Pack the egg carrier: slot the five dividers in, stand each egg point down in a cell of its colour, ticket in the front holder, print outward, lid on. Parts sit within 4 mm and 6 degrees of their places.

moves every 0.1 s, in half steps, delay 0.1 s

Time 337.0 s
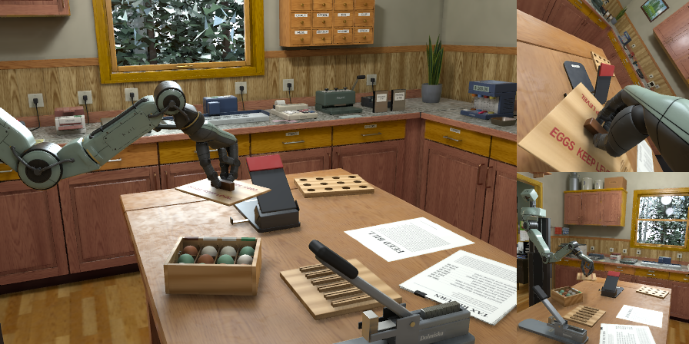C516 R481592568520597484563500577013t519537648i530569650m507570649r486551567e377572540

R527502401500466500500
R510510398500466500500
R497524400502466499500
R492536406500466500500
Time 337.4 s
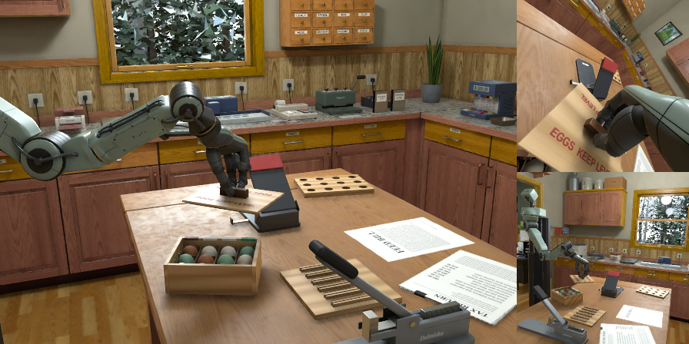C516 R488592547523597490540500592013t519537648i530569650m507570649r486551567e385563526

R489554420500466500500
R488566440500468500500
R491564465500474500500
R495546486497482499500
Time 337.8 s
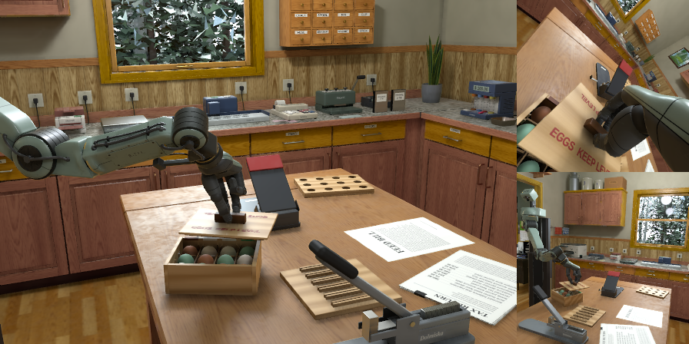C516 R485603530525597497516499599013t519537648i530569650m507570649r486551567e387559515

R498524497497492499500
hold
R500496500500500500500
hold
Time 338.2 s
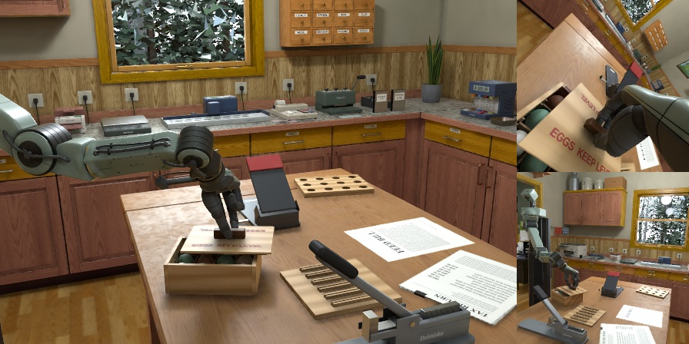C516 R485610528526597498507500600013t519537648i530569650m507570649r486551567e389557514

hold
R476498483
R455496466502500499500
R456502464
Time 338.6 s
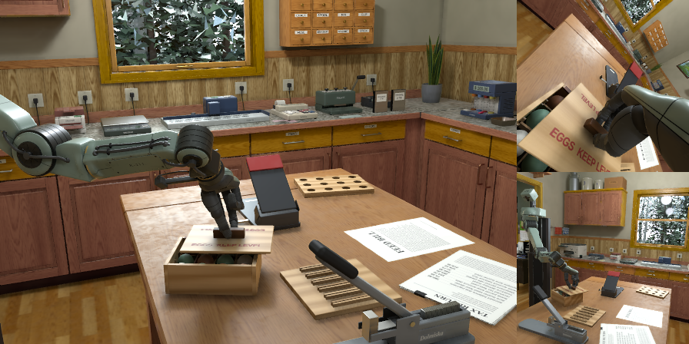C516 R483610527526597498507500600013t519537648i530569650m507570649r486551567e387558513

R471508476503500501500
R486514490
R496518498
R500516500
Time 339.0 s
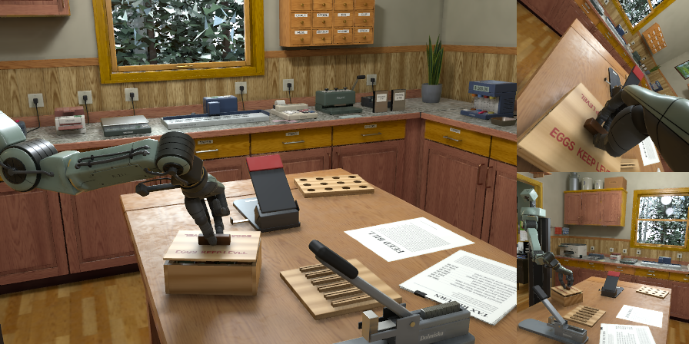C516 R477612521526597500507498600013t519537648i530569650m507570649r486551567e381565511

R500512500
hold
R497504499
hold
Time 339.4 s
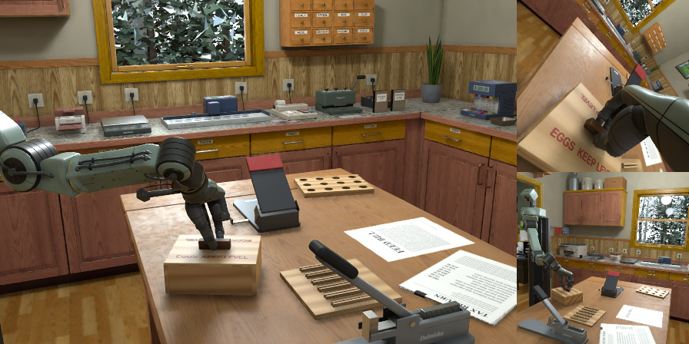C516 R477614521526597500507498600013t519537648i530569650m507570649r486551567e381565511

hold
Rt501509497i499495498m500496498
Rt501500500i500500501m500499500
Rt500499500i500501500m500501500
hold
Rt500500499i500502500m500501500
Rt500499500i500502500m500502500
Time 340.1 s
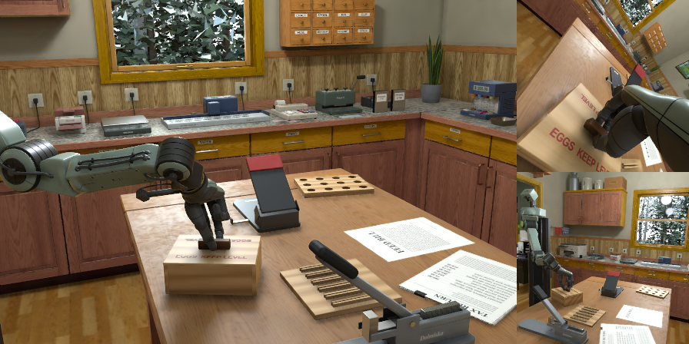C516 R476614521526597500507498600016t519535649i530570650m508571649r486551567e381565511

Rt500496500i500506500m500506500r500500501
R500504500t500492500i500512500m500510500r500498506
Rt501494500i500514499m500509500r500497508
Rt501497500i500516500r500497508
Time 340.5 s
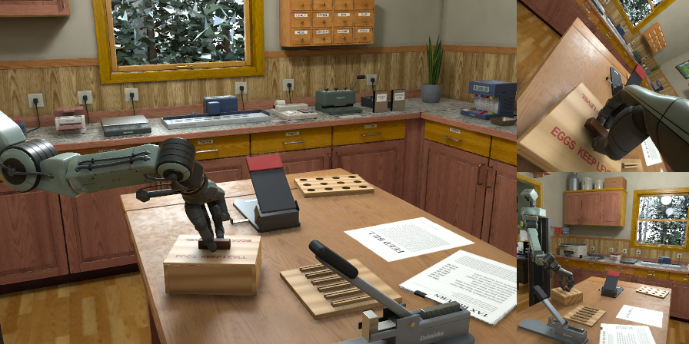C516 R476614521526597500507498600029t519529648i530576649m508579649r487550571e381565511

Rt500501500i501512500r500499506
Rt500502500i501508500r500500504
R500486500m501501500r500500503
R500456500i501501501
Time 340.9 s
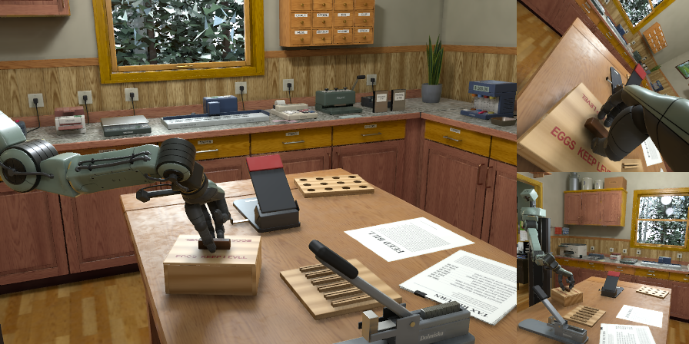C516 R476614521526597500507498600037t519529648i531589649m508582649r487548578e381565511

R502432499i500495501r500500501
R500424500i500493501
R500418500i500494500
R500408500
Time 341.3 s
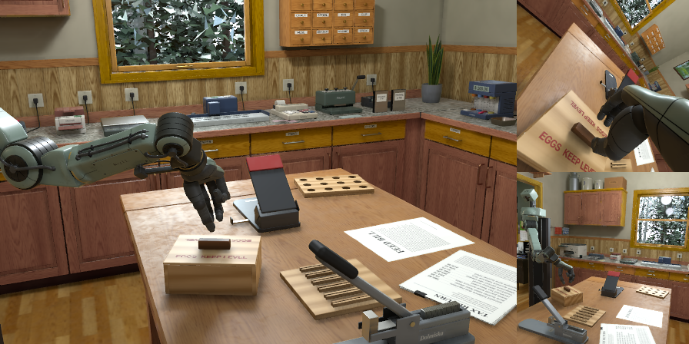C516 R476599521526597500507498600035t519530648i531585650m509583649r487548580e383563511

R500400500i500498500
R500396500
R500404500
R500420500
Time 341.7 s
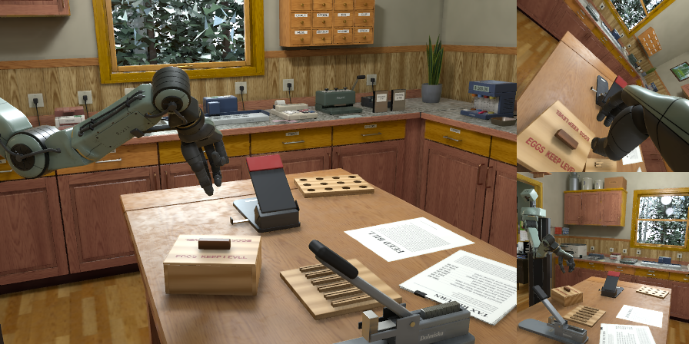C516 R477577521526596500507498600034t519530648i531582650m509583649r487548580e387557509

R500448500
R500476500
hold
hold
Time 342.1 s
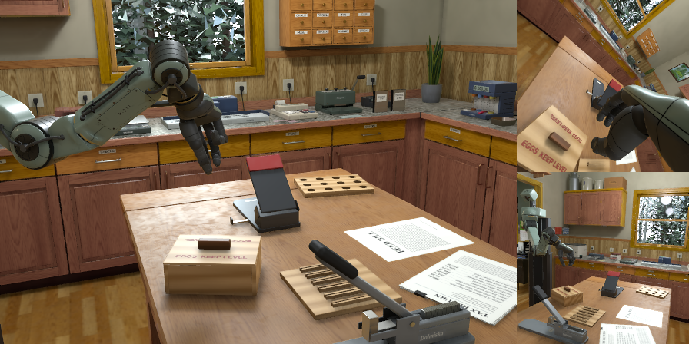C516 R476568521526597500507498600034t519530648i531582650m509583649r487548580e391552509

hold
hold
hold
hold
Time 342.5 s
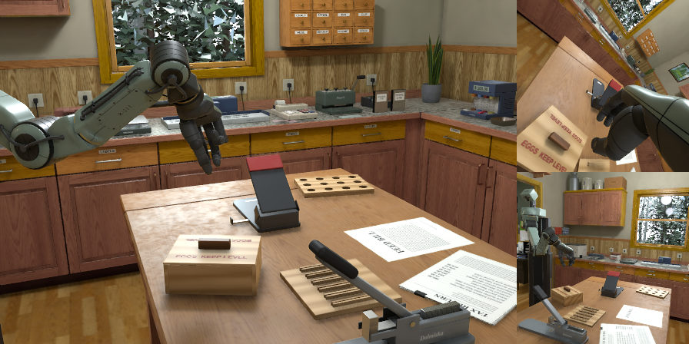C516 R477568521526597500507498600034t519530648i531582650m509583649r487548580e391552509

hold
hold
hold
hold
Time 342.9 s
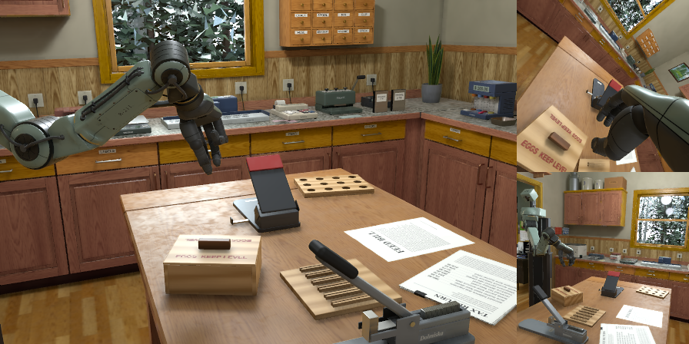C516 R477568521526597500507498600034t519530648i531582650m509583649r487548580e391552509

done
